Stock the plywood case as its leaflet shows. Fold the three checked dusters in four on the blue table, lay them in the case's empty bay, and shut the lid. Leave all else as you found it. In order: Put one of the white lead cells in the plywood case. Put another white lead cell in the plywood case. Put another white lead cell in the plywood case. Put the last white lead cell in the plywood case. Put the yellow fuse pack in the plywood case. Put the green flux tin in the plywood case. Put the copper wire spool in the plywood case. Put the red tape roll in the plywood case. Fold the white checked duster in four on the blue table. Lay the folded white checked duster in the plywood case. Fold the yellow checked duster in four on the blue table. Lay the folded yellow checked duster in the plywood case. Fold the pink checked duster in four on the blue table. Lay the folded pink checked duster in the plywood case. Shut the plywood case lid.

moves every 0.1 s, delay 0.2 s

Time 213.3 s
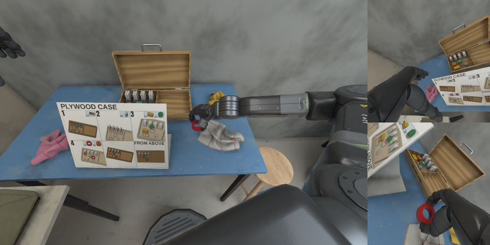C551 R517631358495600505438493578049t515514624i524578626m506578625r490542556l478542551e608560312 L412535320500600500537500407096t515512623i521394624m504394625r487393622l472396602e377535251 E478550

B556493500
B552494500
B544495500
B535496500
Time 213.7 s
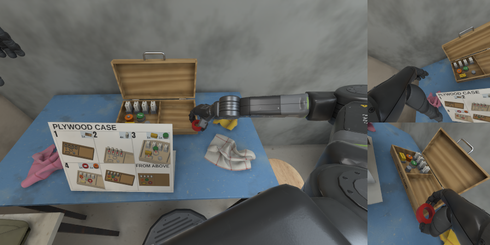C551 R518631358495600504438494578049t515514624i524578626m506578625r490542556l478542551e608560311 L412536320500600499537499407096t515512623i521394624m504394625r487393622l472396602e377534250 E478550

B524497500
B512498500
hold
hold
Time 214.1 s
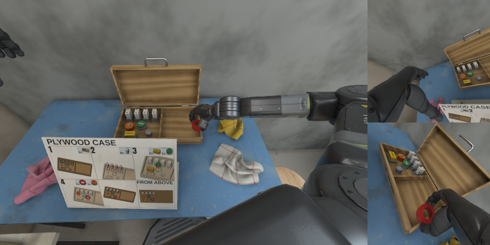C551 R518631357495600504438494578049t515514624i524578626m506578625r490542556l478542551e608560312 L413536319500600499537499407096t515512623i521394624m504394625r487393622l472396602e376534251 E478550

hold
hold
hold
Rt500518497m500491498r500501499
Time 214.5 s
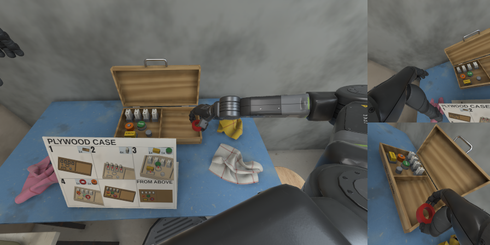C551 R517630358495600505438493578049t515514624i524578626m506578625r490542556l478542551e607560315 L412535320500600500537500407096t515512623i521394624m504394625r487393622l472396602e375534254 E478550

hold
hold
R482498499500499500500
R463498501500498500500
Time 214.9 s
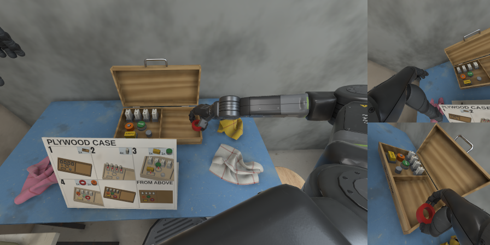C551 R517631358495600504438494578049t515514624i524578626m506578625r490543556l478542551e607560315 L412536320500600500537499407096t515512623i521394624m504394625r487393622l472396602e376535253 E478550

R450498502500496500500
R450498502
R451498502501497500500
R452498501501497500500
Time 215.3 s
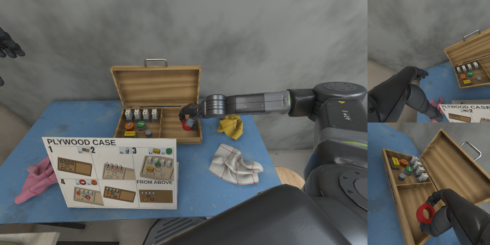C551 R503631359495600504435494576049t515514624i524578626m506578625r490543556l478542551e599563322 L412536320500600500537500407096t515512623i521394624m504394625r487393622l472396602e376535254 E478550

R452498501501496500500
R451499500500496500500
R452500499500497500500e456503515
R452502498500497500500
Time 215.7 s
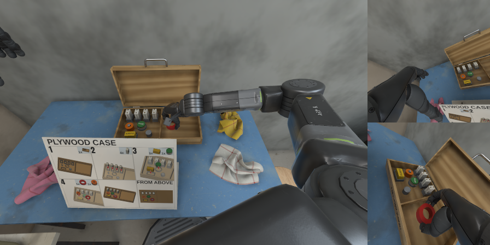C551 R484630360495600504432494573049t515514624i524578626m506578625r490543556l478542551e583567330 L412536320500600500537500407096t515512623i521394624m504394625r487393622l472396602e376534254 E478550

R456504498501497500500
R459506498501497501500
R467508498501497501500
R474510498
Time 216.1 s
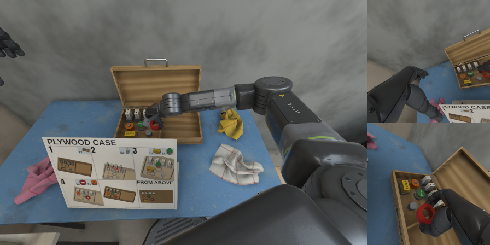C551 R466632360496600504429494570049t515514624i524578626m506578625r490543556l478542551e565568335 L412536320500600500537500407096t515512623i521394624m504394625r487393622l472396602e376534254 E478550

R483512498
R488513498
R494508499
R498503500500500500500
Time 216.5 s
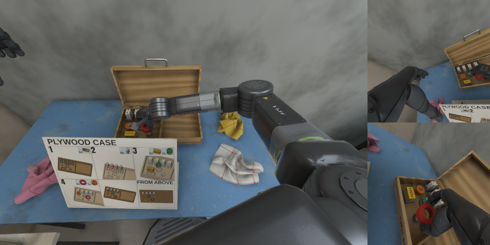C551 R456637359495600504427494568049t515514624i524578626m506578625r490543556l478542551e555572335 L412535320500600500537500407096t515512623i521394624m504394625r487393622l472396602e376534254 E478550

R501499500
hold
Rt502518497
hold
hold
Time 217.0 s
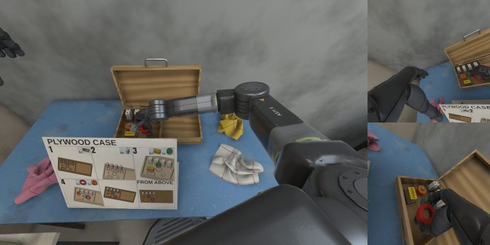C551 R455638359495600504427494568049t515514624i524578626m506578625r490543556l478542551e552573335 L412535320500600500537500407096t515512623i521394624m504394625r487393622l472396602e376534254 E478550

hold
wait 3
R502499499
hold
hold
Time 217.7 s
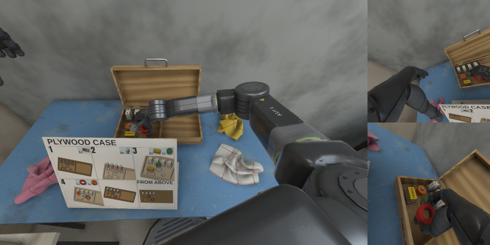C551 R455638359495600504427494568049t515514624i524578626m506578625r490543556l478542551e552573335 L412536320500600500537500407096t515512623i521394624m504394625r487393622l472396602e376534254 E478550

hold
R503504501
R505508503
R505510503
R503508501
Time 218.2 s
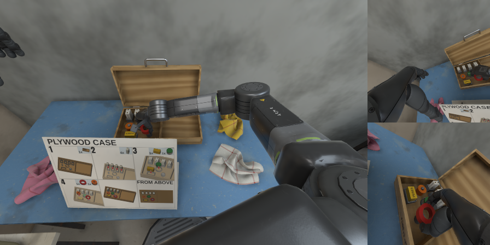C551 R456639359495600504427494568049t515514624i524578626m506578625r490543556l478542551e553573335 L412535320500600500537500407096t515512623i521394624m504394625r487393622l472396602e376534254 E478550

R501506500
R500505499 L501499499
R500505499
R501506499
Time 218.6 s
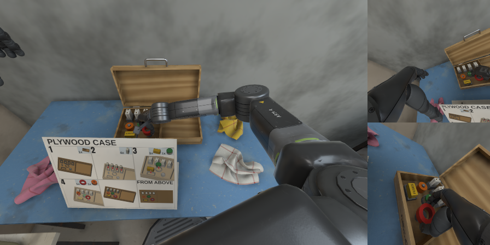C551 R456643360495600504427494568049t515514624i524578626m506578625r490543556l478542551e553575334 L412535320500600500537500407096t515512623i521394624m504394625r487393622l472396602e376534253 E478550

R501505499
R501505499
hold
hold
